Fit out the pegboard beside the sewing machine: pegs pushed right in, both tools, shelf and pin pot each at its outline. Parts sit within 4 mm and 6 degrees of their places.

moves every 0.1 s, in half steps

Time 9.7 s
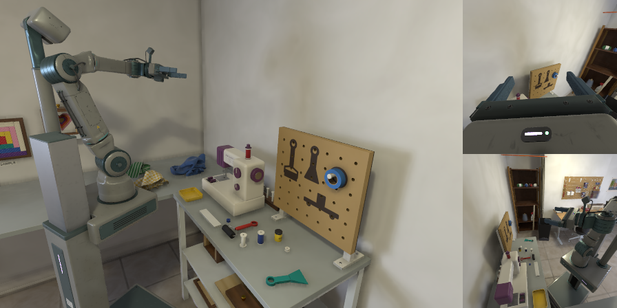C518 R441501557598506480482480404110e351499489

B531497424
B529497429
B527497434
B525498439
R500500500 B523498445
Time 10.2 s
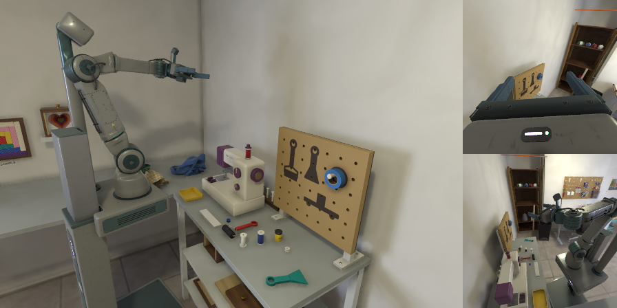C518 R467501545588506453455480413110e360499505

B521498451
B518498457
R500500500 B515499464
B512499472
B509499478
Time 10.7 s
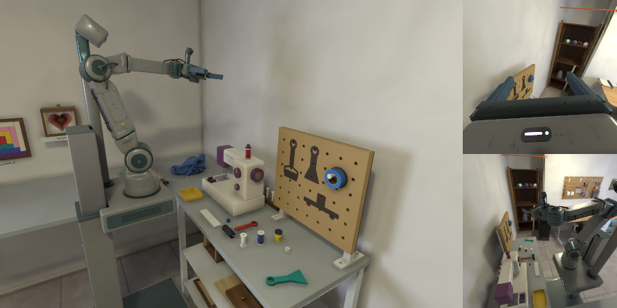C518 R479501537580506440443480421110e367499513

B505499485
R499500502 B502499492
hold
hold
hold
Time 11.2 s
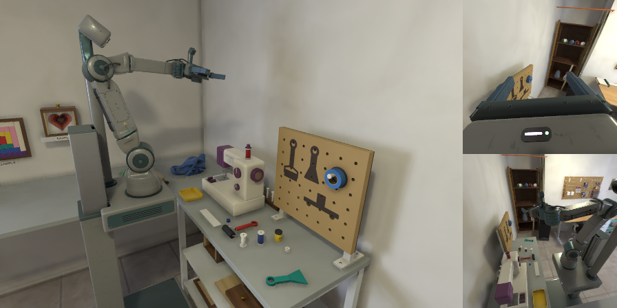C518 R481501536579506438441480422110e369499515

R520526504508502499460 B500500500
R542554509520504498460
R564576514538510495460
R570582516553516492468
R567580517562522492500
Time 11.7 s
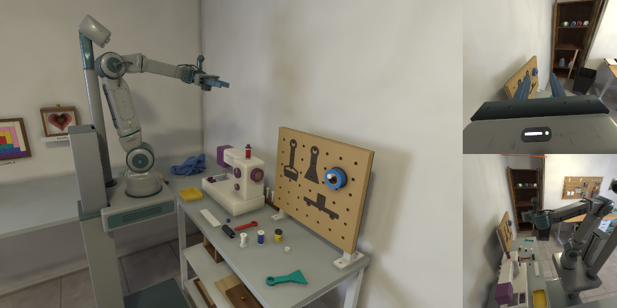C518 R492515538575519436435501424038e381496519

R562576516565524491500
R560572516566528490500
R558570517564530488500
R559572520561534489500
R559576523560536490500
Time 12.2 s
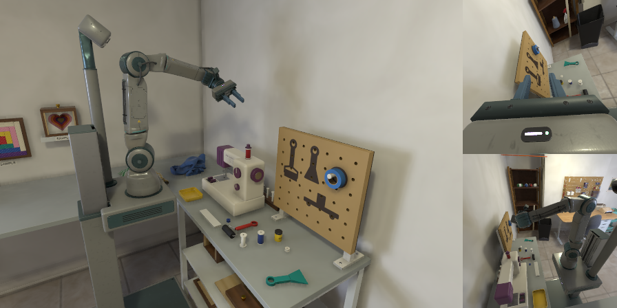C518 R508534543562549438422544456038e403494525

R559580526559540489500
R561584527557542488500
R562588528557546488500
R562590531554550488500
R566592534550552490500
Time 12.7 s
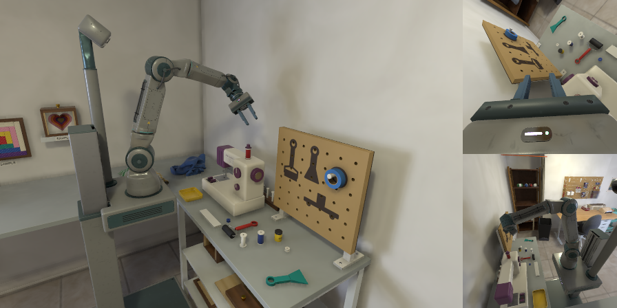C518 R524556550546572448423561516038e427499530

R567596535547556490500
R568598534546560492500
R567598532543562492500
R565598531539566494500
R561598530536568494500
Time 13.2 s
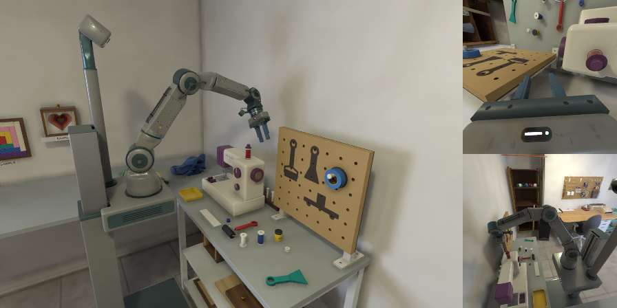C518 R542581558527588460453548574038e453512537

R559598526535570493500e584572515
R555596522533570491500e578572510
R548594517532572493500
R544592513531574494500
R536592509529574496500
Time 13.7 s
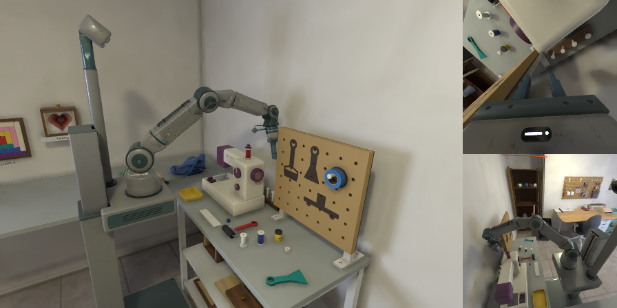C518 R556606564512596476513523596038e472531540

R532592506528574497500
R527594502527576499500
R523598501526574501500
R518600497523566504500
R512598495517554504500
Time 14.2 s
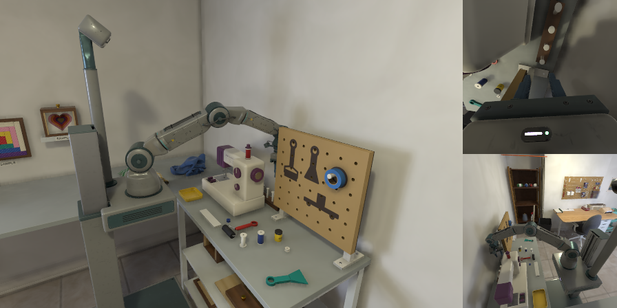C518 R562631564502600495570503571038e483547539

R507582498512534502500
R503562500506516499500
R500532500
hold
R500500500500500500500
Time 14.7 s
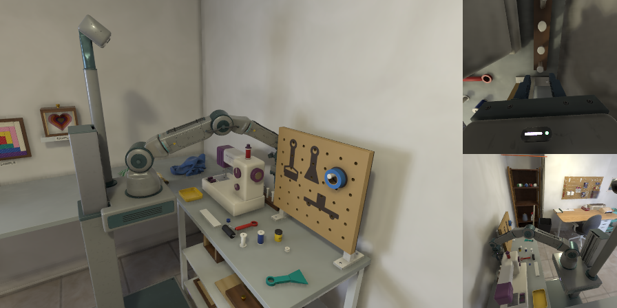C518 R564645564500600500581500559038e486554538

hold
R500502500
R500518500
R500538503
R500550503
R500552503e515534497
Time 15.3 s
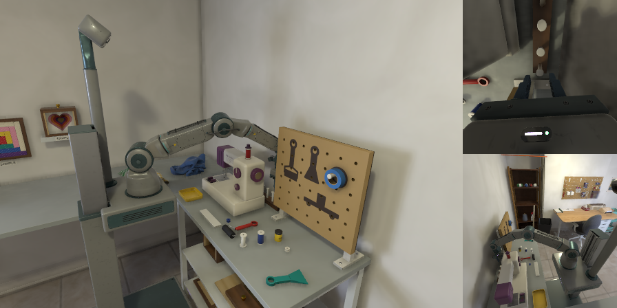C518 R564652564500600500581500559038e487558538

R500546500e513530497
R500538500
R500520500
hold
hold
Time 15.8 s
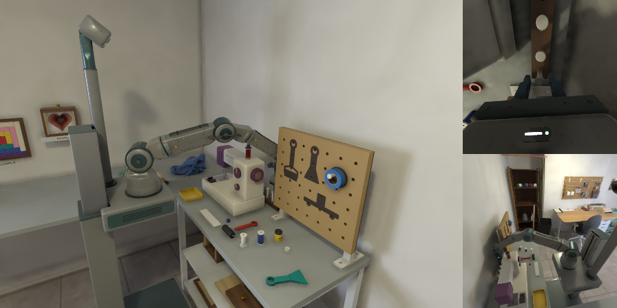C518 R564659564500600500581500559038e489562538

R500498500500500500462
hold
hold
hold
hold
hold
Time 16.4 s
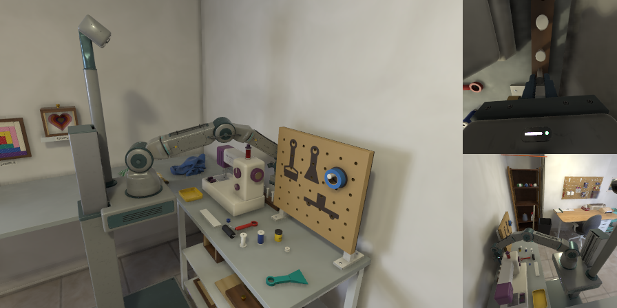C518 R564659564500600500581500559016e489562538

R500472500
R500442500
R500414500500498500500
R499402502498496499500
R499394502500494497500
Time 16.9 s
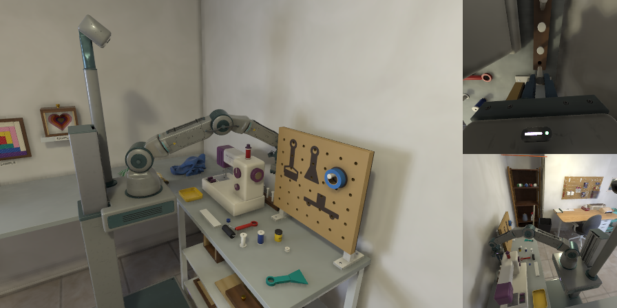C518 R564641564501600500580499560016e486553538

R496392505498492496500
R495390503498488493500
R493386505498484490500
R489380504497480487500e458430488
R486374504496478486500e452428486
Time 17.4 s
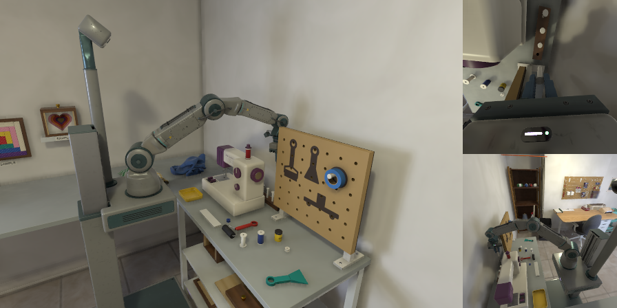C518 R562611565510599498571494570016e477536537

R482372500497476482500
R477370496498474480500
R467374486502474478500
R462378476508476475500
R453388463515478473500
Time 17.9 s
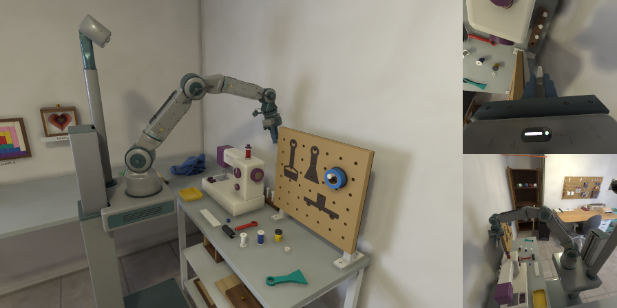C518 R555582563527596503553483583016e458515530

R443398450521482471500
R437414435530488470500
R438428425534492471500
R446444421537496474500
R456460422538500477500
